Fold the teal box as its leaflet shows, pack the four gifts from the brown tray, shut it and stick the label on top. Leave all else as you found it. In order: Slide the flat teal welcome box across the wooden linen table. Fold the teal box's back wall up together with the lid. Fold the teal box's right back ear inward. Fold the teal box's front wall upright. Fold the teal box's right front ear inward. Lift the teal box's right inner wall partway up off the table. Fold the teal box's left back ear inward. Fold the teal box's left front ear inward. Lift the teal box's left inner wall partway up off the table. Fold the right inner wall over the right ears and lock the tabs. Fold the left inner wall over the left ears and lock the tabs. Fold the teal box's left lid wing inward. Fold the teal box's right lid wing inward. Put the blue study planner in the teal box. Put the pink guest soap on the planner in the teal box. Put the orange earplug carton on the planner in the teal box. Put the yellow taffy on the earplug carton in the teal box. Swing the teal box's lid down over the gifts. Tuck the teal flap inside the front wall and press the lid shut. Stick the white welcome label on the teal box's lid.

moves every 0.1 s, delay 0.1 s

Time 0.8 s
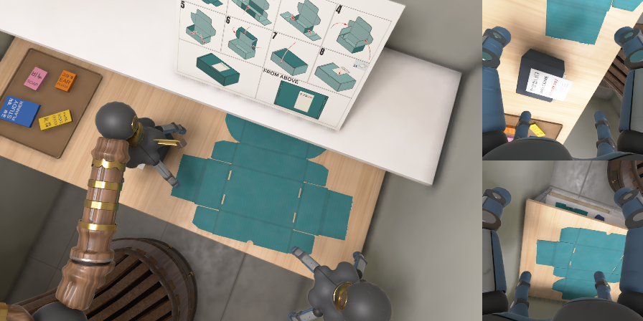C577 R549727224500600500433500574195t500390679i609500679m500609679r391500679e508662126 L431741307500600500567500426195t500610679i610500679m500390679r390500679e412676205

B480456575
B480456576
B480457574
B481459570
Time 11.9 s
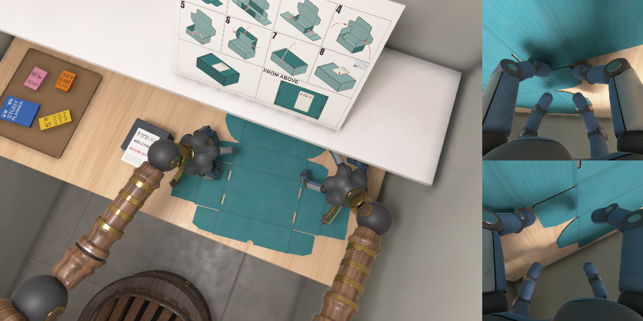C577 R565768305483577561479437574122t500430679i572500679m500572679r428500679e523684177 L478775318539588525409541497057t500537678i540500679m500460679r460500679e389701215

R490499487 L497501488t500506502
R485499477501501501500t500494501e495518470 L491501478499501500500
R482500469t500493501e491523462 L485501471499502499500t500507502
R480500466501501501500e485524462 L482501469500502499500
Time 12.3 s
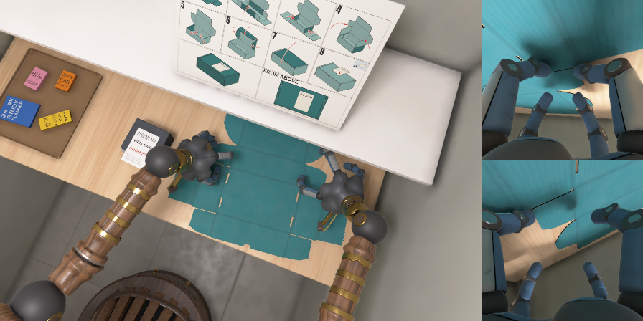C577 R562768298484577561479436574122t500430679i572500679m500572679r428500679e522689168 L476775312539589525409541498058t500538678i540500679m500460679r460500679e387704211

R478501467500502501500t500493500e481524466 L480502471t500507502
R476501469t500493500e478523468 L478502472499502500500t500506502
R474502471500501501500e475522471 L476503474
R473502473500502501500t500494500e471521474 L473503477499502500500
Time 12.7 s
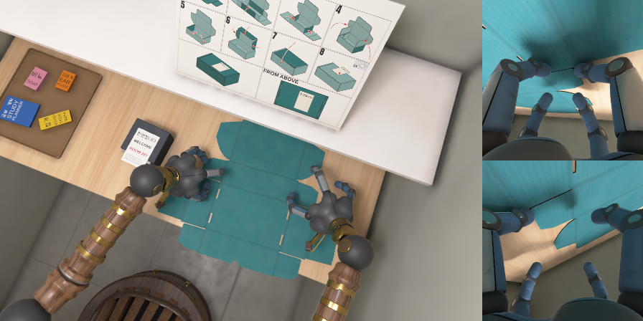C577 R553767284485577562481436575124t500428679i572500679m500572679r428500679e514700151 L468774300540588524409542500060t500540678i540500679m500460679r460500679e376712201

R471502475 L471503480499502500500
R468502478500502501500 L469503484499503500500t500506503
R468501482t500493500 L471502488t500506503
R474501489500501501500 L478502493
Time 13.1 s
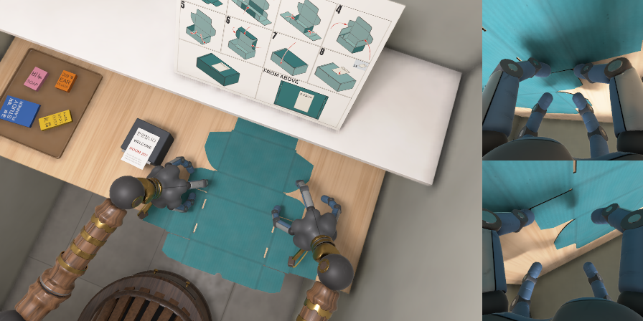C577 R542767274487577563483436575124t500428679i572500679m500572679r428500679e500710141 L456775292541588523409541503059t500539679i540500679m500460679r460500679e364716194

R481501494500501501500 L484503497499501500500
R478502496500501501500 L480503499499502500500t500507502
R472502496500502501500 L473503500
R470501498 L473502501500501500500
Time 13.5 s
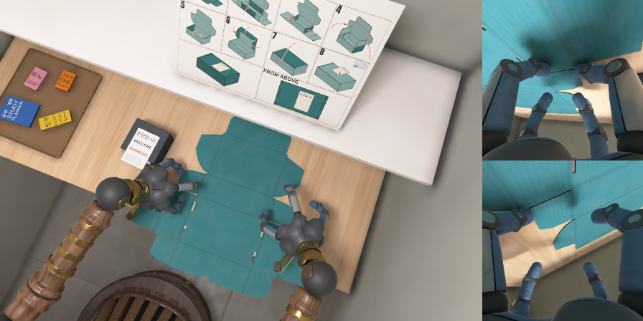C577 R535767272488577562484436576125t500427678i572500679m500572679r428500679e489715138 L450775291541588522409541504058t500538679i540500679m500460679r460500679e358718192

R475501499501501501500 L478502502t500509503
R485501500501501501500t500495501 L487502501
Rt500496501
L498503500499501500500t500509502
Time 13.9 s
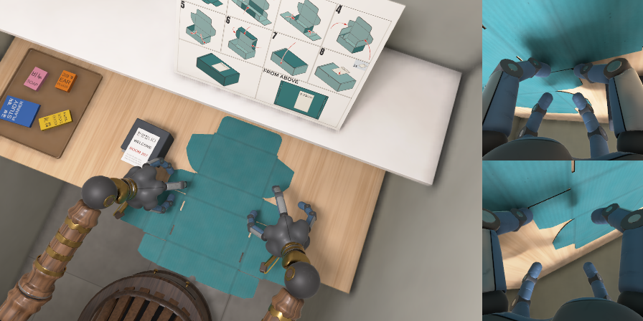C577 R526767271489577563486436576126t500426679i572500679m500572679r428500679e478718139 L441774292542588521409541505059t500539679i540500679m500460679r460500679e354719190

hold
hold
R501495503t500497501e511497498 L498495499t500505502i497500500m500503500r503500500
R504489506501501502500 L499488497500499499500t500502501i491500500m500509500r509500500
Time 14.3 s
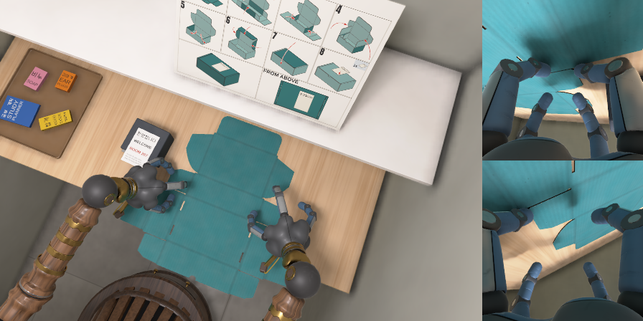C577 R526767271489577562486437576126t500426679i572500679m500572679r428500679e478718139 L441774292541589520409541506060t500540679i539500679m500460679r460500679e354719191

R508489506500504508500t500501500 L502487490502497499500i488500500m500512500r512500500
R508493506499507513500t500503500 L505490481503495500500t500495498i498500499m500502499r502500499
R507494506499508516500t500504499 L509495468505491500500t500488497i492500496m500508496r509500496
R506496506499508517500 L514499457506488500500t500497500i497500500m500503500r503500500
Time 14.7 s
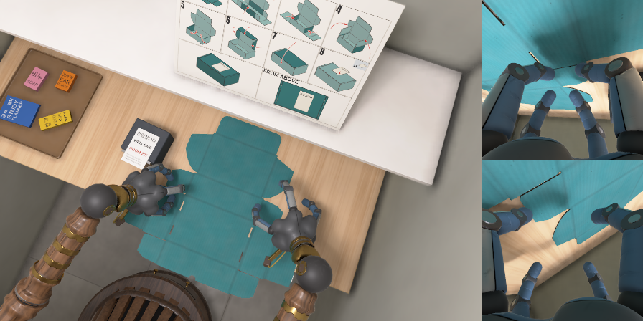C577 R529764274483576562500437578127t500426680i572500679m500572679r428500679e488715139 L443770286540588526409541501051t500540679i531500678m500469678r469500678e351720188

R507497506499508516500 L516502452507486500500t500495501i498500501m500502501
R507497507498508516500 L517502451508486500500t500493501i499500502m500501502r501500502
R506498507498508516500 L517501451508486500500t500494498i493500497m500507497r507500497
R507498507498508516500 L516501452507486499500t500486493i478500489m500522489r522500489
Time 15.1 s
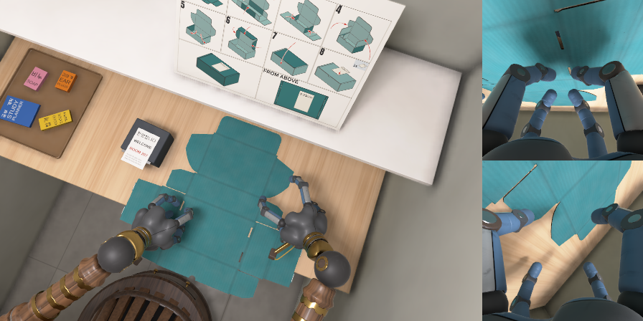C577 R532763278472573563526443578124t500428679i572500679m500572679r428500679e497711143 L450771266532584543410541487038t500530679i528500679m500472679r473500679e341721180

R506498506498509516500 L515502456506487499500t500497500i499500500m500501500r500500501
R506497506498509516500 L513503461506488500500t500497500i497500499m500503499r503500499
R506497507499508516500 L509505473504492500500t500492497i491500496m500509496r509500495
R506498507499508516500 L504508485502496500500t500501502i507500504m500494504r494500503
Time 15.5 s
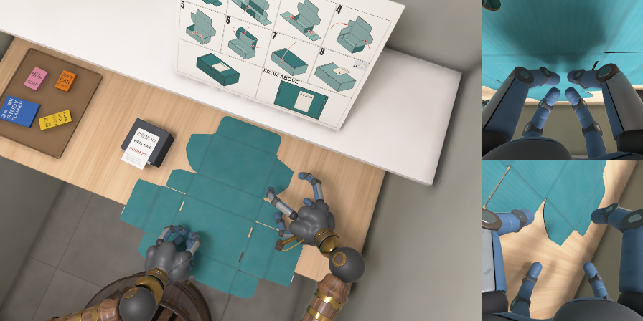C577 R535762281462567564549455575124t500428679i572500679m500572679r428500679e503707148 L457772249524579556414544475023t500524677i519500675m500481675r481500676e341721178

R506498506498508516500 L501511494t500499500i500500501m500500501r500500501
R506498506498508516500 L499512498t500506504i512500506m500488506r488500506
R506498506498508515500e512491510 L499511500r493500503
R506497506498509515500e512492510 L499508500
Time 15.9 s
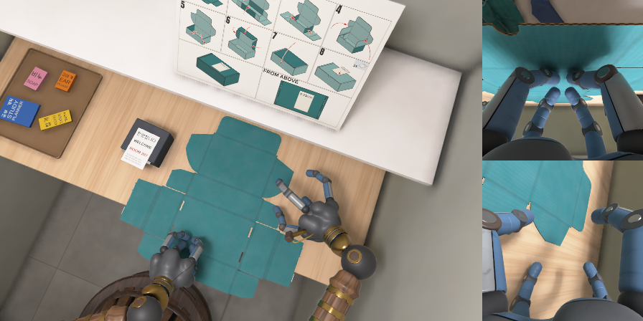C577 R538761284455558568567472569124t500428679i572500679m500572679r428500679e508704153 L458776247522579558414544473024t500522677i521500677m500479677r479500677e342721177

R506498506498509516500 L499505499t500504502
R506498507499508516500 L498502499500499500500m500499500
R502499511499507514500 Lt500504502i502500500
R499500516499507512500 Lt500504502
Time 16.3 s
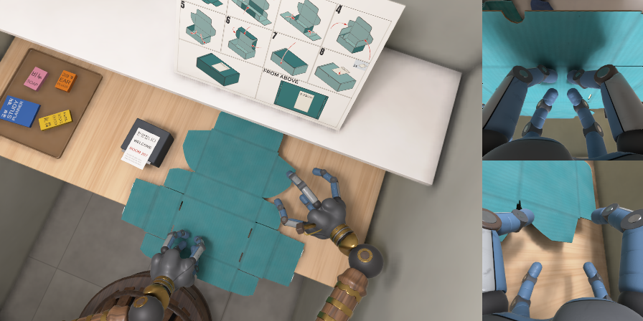C577 R540761287451550571578490561124t500428679i572500679m500572679r428500679e512701157 L458778246522579558414544473030t500524678i525500679m500475679r475500679e342721177

R494501518499504507500
R491501517 Lt500504502
R493500510 Lt500504502
hold
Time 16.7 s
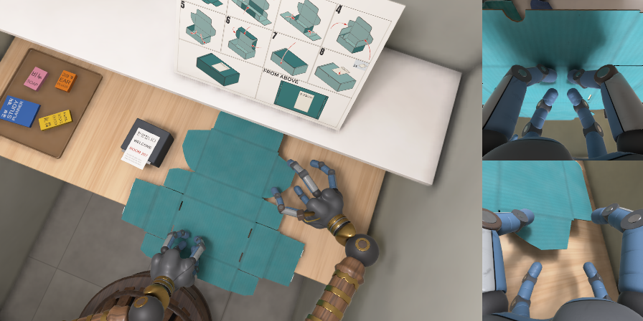C577 R538761295449545573582500557124t500428679i572500679m500572679r428500679e513698164 L458778246522579558414544473031t500525679i526500679m500475679r475500679e342721177

R499499499 L499500500t500504501
Lt500504501
R498499500
R492499502
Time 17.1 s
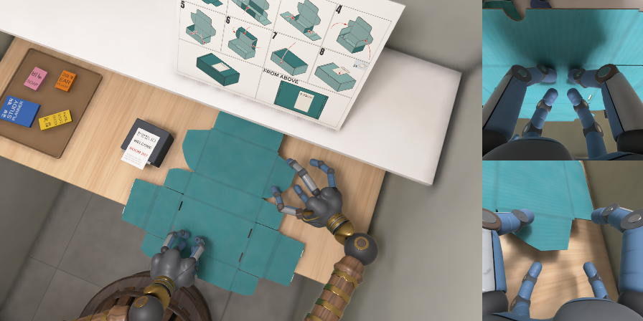C577 R538761296450545573582500557124t500428679i572500679m500572679r428500679e513698165 L458778246522579558414544473032t500526679i526500679m500475679r475500679e342721178

R484499505
R477499509
R472498511
R469499511
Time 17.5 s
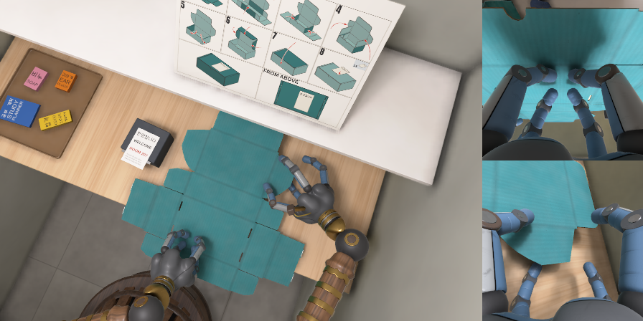C577 R533762298450546573582500557124t500428679i572500679m500572679r428500679e510700164 L458778247522579558414544473032t500526679i526500679m500475679r475500679e342721178

R471498510501500499500e490507498
R474495506504498496500
R479490501507495492500 L499499500
R483486495509493490500 L500492503t500502501
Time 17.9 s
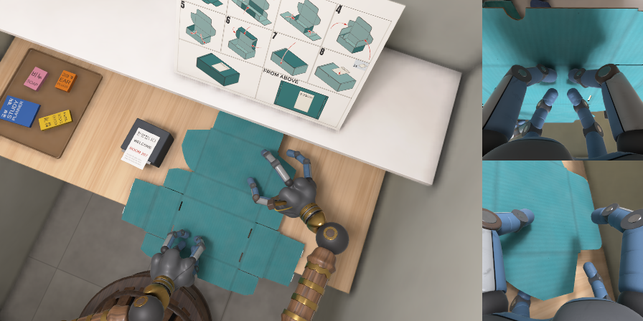C577 R521761302450545574582496558124t500428679i572500679m500572679r428500679e504704163 L458778247522579558414544473032t500527679i526500679m500475679r475500679e342721177

R487483491510493489500 L502486508
R490484490509494491500 L506487516503500499500t500499500i499500500
R492486491506495493500 L509491522505500498500t500498499
R495492495503497496500 L510496526507500497500t500498499
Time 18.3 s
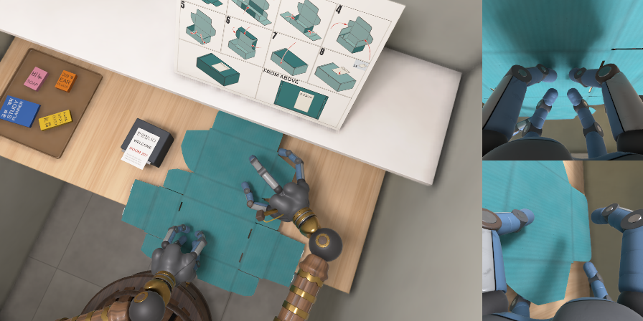C577 R515754299450543575573475564124t500428679i572500679m500572679r428500679e499708157 L460774252522577560414545474033t500528680i526500679m500475679r475500679e344721178

R498496497502498498500 L509500525507501497500
R496495494503497497500r500500499 L506505518505501498500t500499500
R493490489506496494500 L503510509503500498500
R490486485508494491500 L500513503
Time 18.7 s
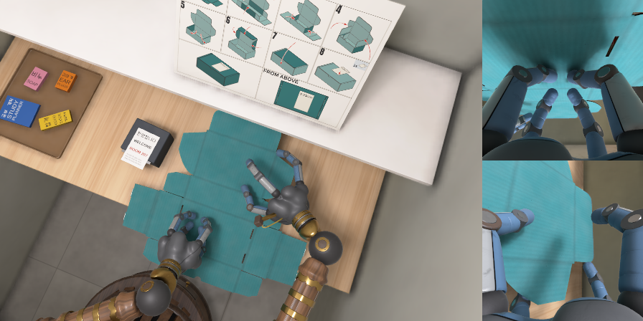C577 R513752297449542575569467565124t500428679i572500679m500572679r427500679e497709155 L463774261524571566416549478029t500523677i525500678m500474679r475500679e348721179

R489485483509493489500 L499515501t500504502i502501501
R489485482510492488500 Lt500507504i504503502
R490486481510492488500 Lt500510505
R490487480510492488500r503499501e485507487 L499511502t500513506i508506504
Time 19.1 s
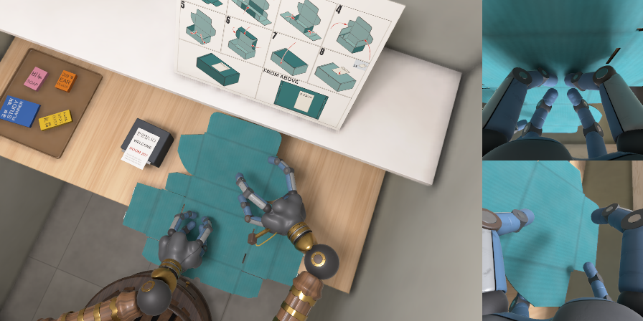C577 R509745289447539576554447565124t500428679i572500679m500572679r425500678e490713149 L463776261525571566416550478024t500518675i521496676m500474679r475500679e348721180

R489489478510492488500r504500501e483507487 Lt500514507i509506505
R489490477510492488500 Lt500516508i510507505
R489491477510492487500r506501500 Lt500517508i511507505
R489493477510492487500 L498509500t500518508i512508505
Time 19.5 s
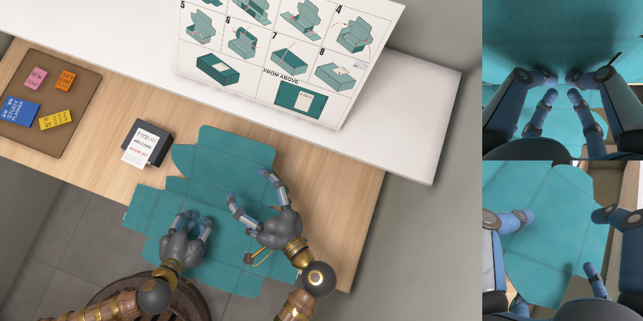C577 R505741279446536576536429560124t500428679i572500679m500572679r425499679e481716143 L464776262525571566416550478025t500519675i521497676m500474679r475500679e348720180

R490495476509491488500r506502500 Lt500519509i513508506
R490497475509491488500r506502500 Lt500520509i514508506
R490498475510491488500r507502500 Lt500520509i515507506
R490500475510492488500r507502500 Lt500520508i515507506
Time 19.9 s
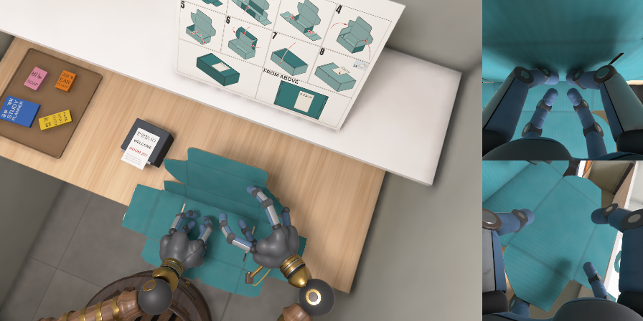C577 R502740270444535575518417553124t500428679i572500679m500572679r426499679e470719141 L464776262525570566416550478027t500522677i521500677m500474679r475500679e349720180

R490501475510492487500r507503500 Lt500521508i516506506
R490503475510491487500r507503500 Lt500521508i516506506
R490505475510491488500 Lt500522508i517506506
R491507475510491488500r507503500 Lt500523508i518505506
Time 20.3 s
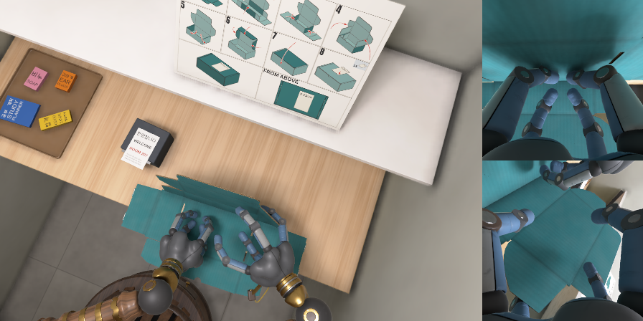C577 R499740258442534574496408539124t500428679i572500679m500572679r427499679e459721141 L464776262525570566416551478028t500522678i522501678m500474679r475500679e349720180

R491508475510491488500 Li519505506
R491510475510491487500r507504500 Lt500523508
R492511476509491488500 Li520504506
R493509480508492490500r507504500 Li520504506
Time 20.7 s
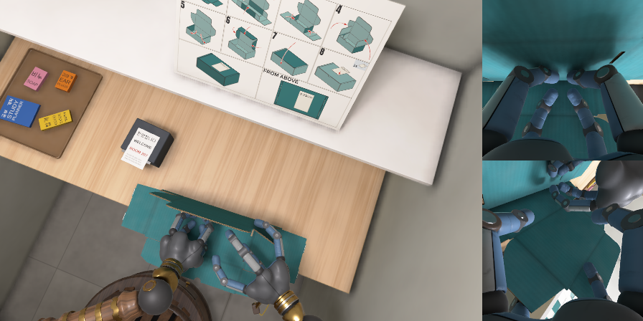C577 R496745246439533572473406520124t500428679i572500679m500572679r427500679e450721142 L464776262525570566416551479029t500523678i523501678m500474679r475500679e349720180

R495507485505493492500r507503500 Lt500523507i521503506
R499502498498496496500 Li521503507
R502495511491498501500 Li522502507
R505491520486500504500
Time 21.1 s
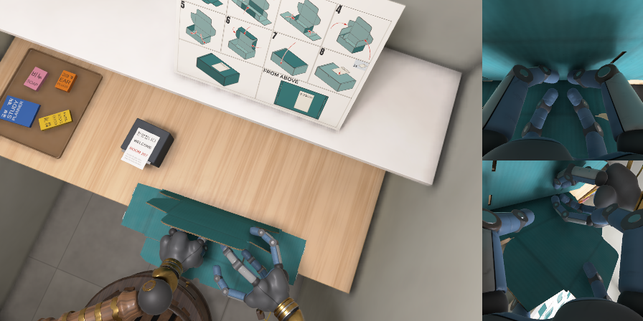C577 R496747242437535569465408515124t500428679i572500679m500572679r430502679e449721141 L464775262526570566416551479030t500524678i523502677m500474679r475500679e349720180

R506490524483500505500r503500499 Li523501508
R508490526482501505500r502498499
R509491527483501505500r500497500e556492498 L495512500499500501500i524500508
R511495530483501505500r499497500 L496511501495500503500
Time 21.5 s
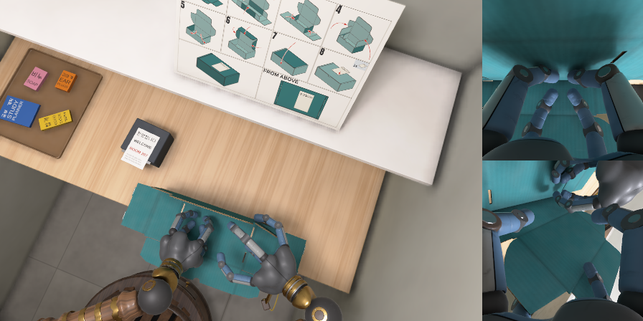C577 R499743252435547559471412537124t500428679i572500679m500572679r433502678e466720140 L464775262526570566416551479030t500525678i523502677m500474679r475500679e349720180

R514500531482502505500r498498500 L496510502491499504500t500521508i525500508
R515503533482502504500r498499500 L497510503489499505500i524500508
R517505532483502504500r497499500 L497509504487500506500
R521506526485502503500 L496508503487500506500t500520507i522501507
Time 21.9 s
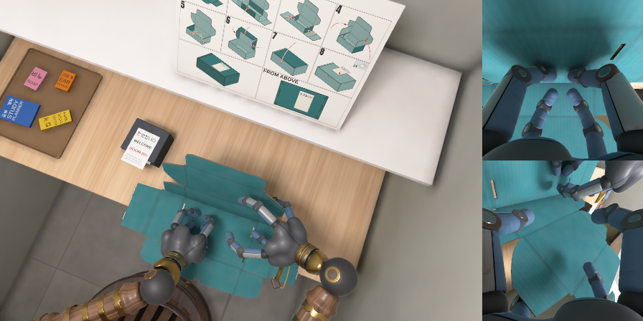C577 R505744265432557546476423560124t500428679i572500679m500572679r430500678e492713145 L465775263522580556414543473031t500525678i527500679m500474679r475500679e352720181

R527508518487502502500r498499501 L496506503487499506500
R536510506489502501500 L497503502487500506500t500518506i520502506
R541511497492502500500r499500500 L497500500487500506500t500516505i518503505e524494508
R534508494494502499500 L497498499488500506500t500512504i514503504
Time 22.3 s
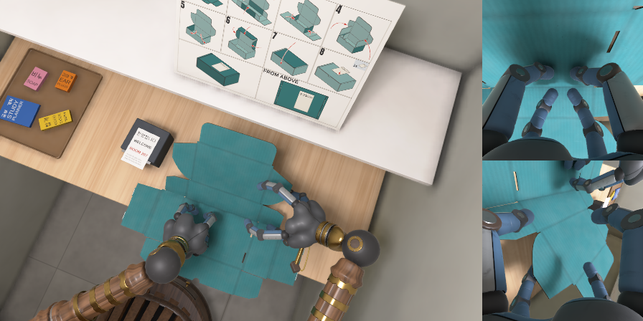C577 R519748270430562536480435573124t500428679i572500679m500572679r428499679e511702156 L465775264516590540411531465038t500533681i534499682m500474679r475500679e361718186

R523505495496501499500 L499497499490500504500t500507503i509502503
R510502497 L498498500494500502500t500500501i503501501
Lt500492498i498501499
Lt500487495i493500498
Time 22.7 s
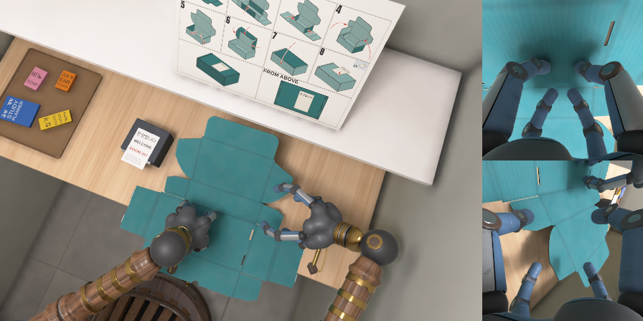C577 R527751269430564534481438576124t500428679i572500679m500572679r427499679e517696159 L464774264511595529410522462046t500540684i542501685m500474679r475500679e368716188

Lt500488495i488499496
L499499499i487499496
Li490499496
R500500500
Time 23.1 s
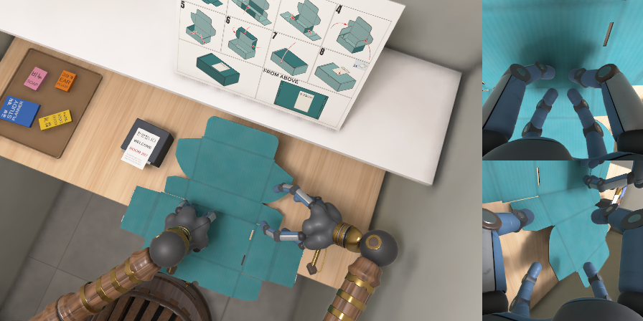C577 R527751269431564534480439576124t500428679i572500679m500572679r427499679e517696159 L464774264511595529410522462033t500527679i530501681m500474679r475500679e368716188

Lt500499500
R499500499
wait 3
L499500500
Re504492503 Le503495500
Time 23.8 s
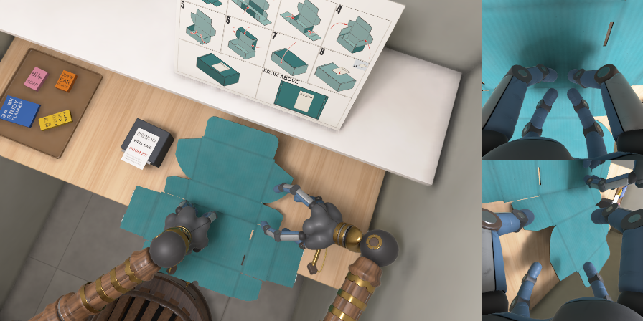C577 R528751269431564534480439576124t500428679i572500679m500572679r427499679e517696159 L464774264511595529410522462032t500526679i526500679m500474679r475500679e368716188

R498500499e504486504 Le503489500
R499500499e502482506 L499500499e502485501
Re500481507 Le501483501
Re500481507 Le502483501
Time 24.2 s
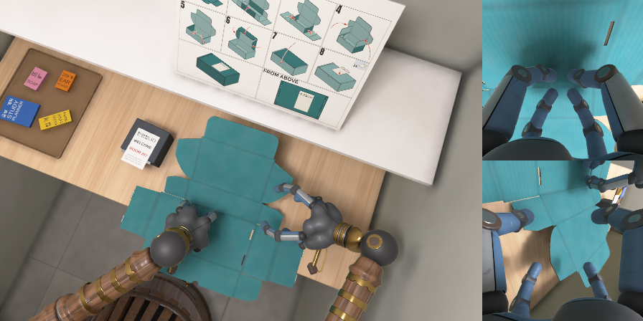C577 R528751269431564534480438576124t500428679i572500679m500572679r427499679e518692159 L464774264511595529410522462032t500526679i526500679m500474679r475500679e368712188

R499499499e501482507 L498499499e502484501
R499498499e501485507 Le502487501
Re501490505
hold
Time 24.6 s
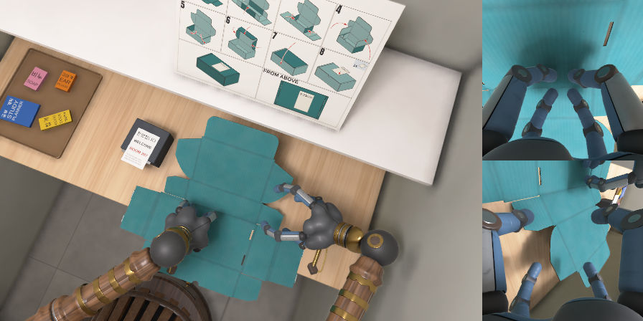C577 R528751269431564534480438576124t500428679i572500679m500572679r427499679e517685161 L464774264511595529410522462032t500526679i526500679m500474679r475500679e368706188

hold
hold
hold
R498502498499500500500t500503500i497500500m500497500r503501500 L498500502497500501500
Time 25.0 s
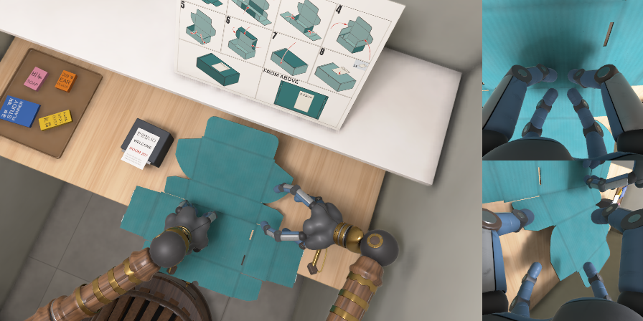C577 R528751269431564534480439576124t500428679i572500679m500572679r427499679e517685161 L464774264511595529410522462032t500526679i526500679m500474679r475500679e368705188

R498506496498500501500t500509500i491500500m500491500r509501500 L498501504494499503500
R498511492496501502500t500512500i488500500m500488500r512500500 L498500507492499503500
R498516489494501502500t500503499i495500499m500495499r505500499 L498500507490499503500
R497521486493501502500t500512498i483500497m500483497r518500497 L496501508489498504500
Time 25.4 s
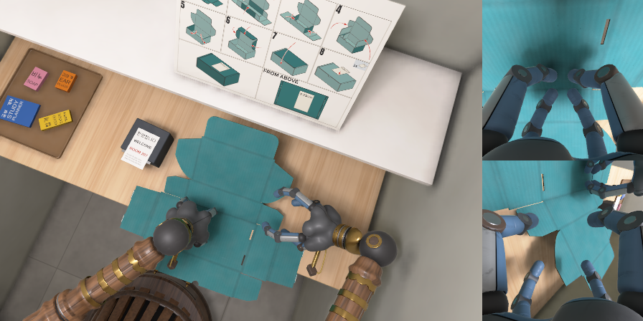C577 R528755266430564531482442579106t500438679i563500679m500563679r436500679e517684162 L463775266507598520410515459032t500526679i526500679m500474679r475500679e372704190

R496523484492502503500t500502500i497500500m500497500r503500500 L496501508489498504500
R495522485493502503500t500507499i490500498m500490498r509500499 L496500508490499504500
R496518487494501502500t500497501i505500501m500505501r495500501 L497501507491499504500
R498512491495500501500r496500501 L498506505494499503500
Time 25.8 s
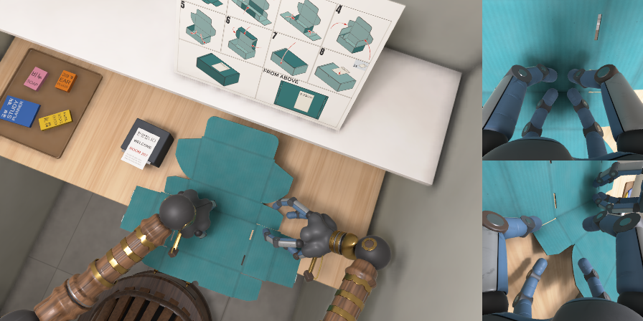C577 R526765260428564526487450585091t500443678i554500678m500554678r445500678e517684164 L462776269501600504410503456032t500526679i526500679m500474679r475500679e381699197

R497507495497500500500 L498511501
R489503499 L498512499
R481500502 L498512499
R477497501501499499500
